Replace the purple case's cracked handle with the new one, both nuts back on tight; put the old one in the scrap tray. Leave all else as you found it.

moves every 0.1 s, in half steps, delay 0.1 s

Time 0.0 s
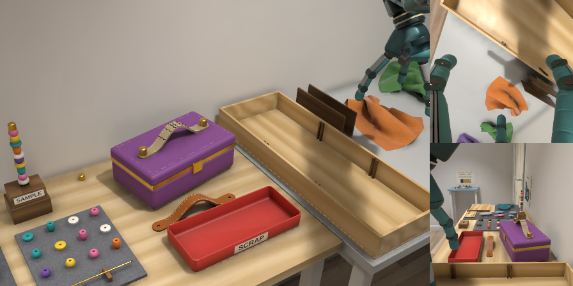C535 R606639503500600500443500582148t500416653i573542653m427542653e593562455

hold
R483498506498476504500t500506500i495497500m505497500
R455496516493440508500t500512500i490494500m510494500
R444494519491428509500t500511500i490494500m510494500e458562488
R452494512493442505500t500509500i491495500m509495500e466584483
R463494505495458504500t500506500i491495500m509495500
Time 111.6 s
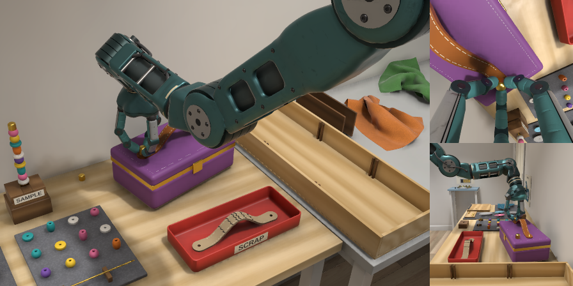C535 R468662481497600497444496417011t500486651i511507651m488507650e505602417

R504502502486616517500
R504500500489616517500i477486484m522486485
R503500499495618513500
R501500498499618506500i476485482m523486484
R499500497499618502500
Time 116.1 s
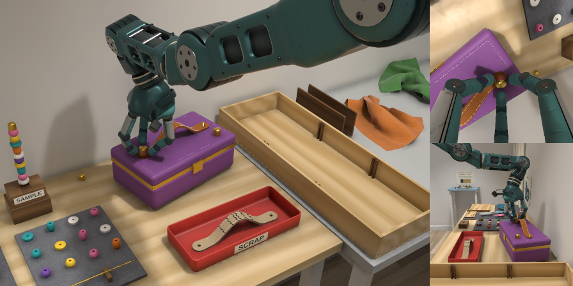C535 R469661481481598505405480526027t500478652i519511652m481511652e501587431

R499500502500376500500
R500500500500374500500
R499500502500376500500
R499500502503376499500
R497500501502376501500
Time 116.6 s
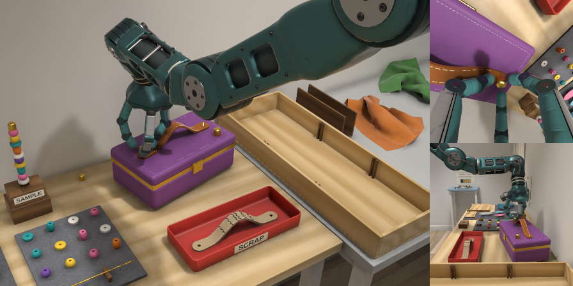C535 R468661481489598484443480420027t500478652i519511652m481511652e505597424

R498504499500376500500
R500506500500384500500
R499504502502424501500
R502502501502470501500
hold
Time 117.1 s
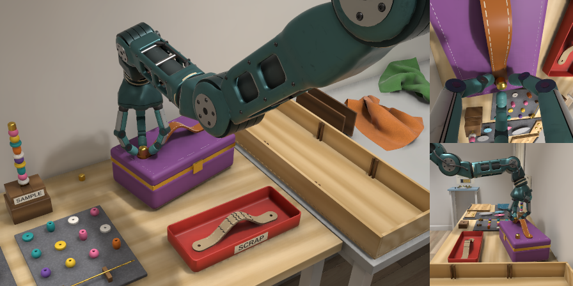C535 R468662481503598481516481403027t500478652i519511652m481511652e508601422

hold
R500500500
hold
Rt500505500i496498500m503498500
R500500500500502500500
R501500498500504500500t500505500m504498500
R501500498500506500500t500503500i496498500m504498500
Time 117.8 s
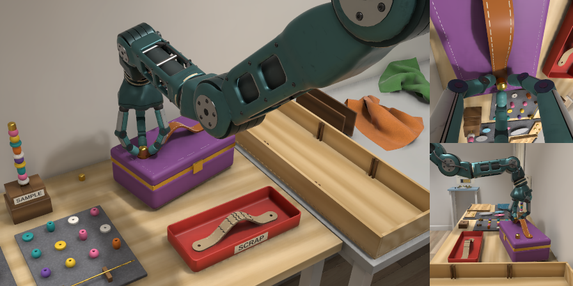C535 R468662481503598481515481403022t500482653i517510652m483510652e509601422

R500502500500508500500t500504498i495497498m504497498
R500500500500508500500t500512494i486492492m514492492
R500500500498532499500t500515492i483490489m518490489
R503500499498576499500i485491491
R503498499500610500500i485491491
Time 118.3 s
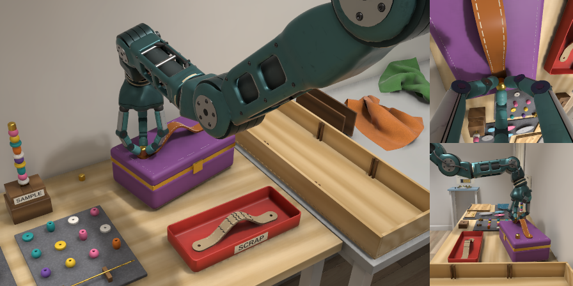C535 R468662481500598481503481402012t500486651i512507651m487508651e508601422

R501500498501622498500t500515492i482490489m519489488
R501500498501624498500t500517491i480489487m522487486
R501498498500624500500t500519489i478487485m524486483
R501500498500624500500m523486484
R498500499500624500500i479488486
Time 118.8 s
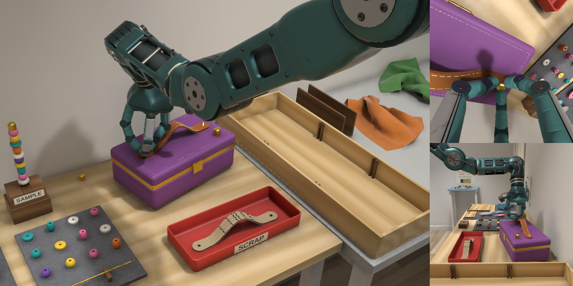C535 R469662481482598492412480457011t500486651i512507650m487507651e503593427

R498500499500624500500t500518490m522487485
R498500499500624500500
R498500499497624501500
R497498501497624501500i480488487m521487485
R497498501499626502500
